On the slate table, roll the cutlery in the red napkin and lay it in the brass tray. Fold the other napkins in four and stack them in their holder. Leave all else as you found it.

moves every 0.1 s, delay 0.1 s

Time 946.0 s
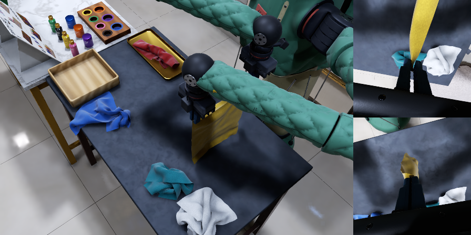C554 R564707432500600500561500421002e464643508 L515707395500600500560500420007e626652336

hold
hold
hold
hold
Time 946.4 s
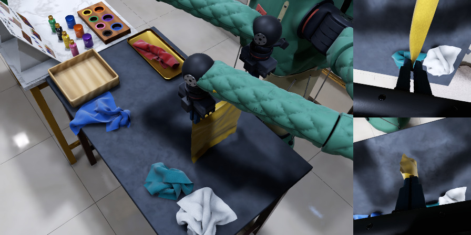C554 R564707432500600500561500421002e464643508 L515707395500600500560500420007e626652336

hold
hold
hold
hold
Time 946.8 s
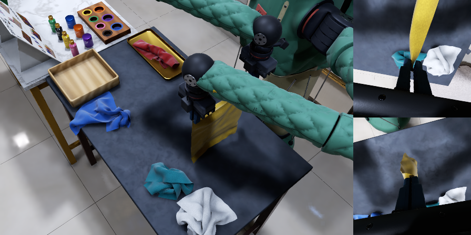C554 R564707433500600500561500421002e464643508 L515707395500600500560500420007e626652336

hold
hold
R499501503 L499500504
R498503506 L497502506
R494507510 L494506510
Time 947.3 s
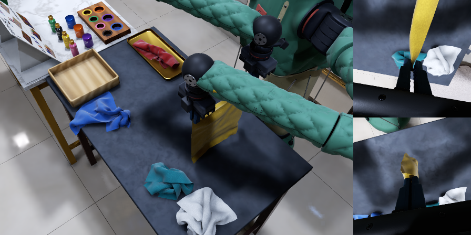C554 R564707433500600500561500421002e464643509 L515707395500600500560500420007e625652336

R491510514 L491510514
R487512518 L488513519
R485513521 L485513522
R484512523 L484511523e472502504
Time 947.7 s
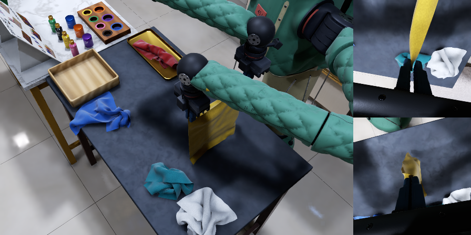C554 R559712439500600499561499420002e459647515 L510712401500600500560500420007e617653337

R485511523 L484511522e472501505
R485511522 L485511522e471502506
R485512522 L485512522e471504506
R486513521 L486513521
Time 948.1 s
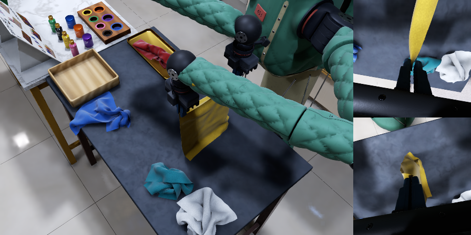C554 R553717448500600499561499420002e454651526 L504717410500600500560500420007e605652340

R486515520 L486515520
R487517520e489514523 L486517520
R487518519e490514523 L487518519
R488519518e490517522 L488519518
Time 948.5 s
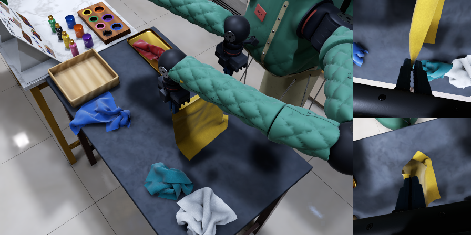C554 R547725456500600499561499421002e449655535 L497725418501600500560500420007e595655342

R488520518e491518522 L488519518
R488519518 L488519518
R488520518 L488519518
R488519517 L488519517e476510508
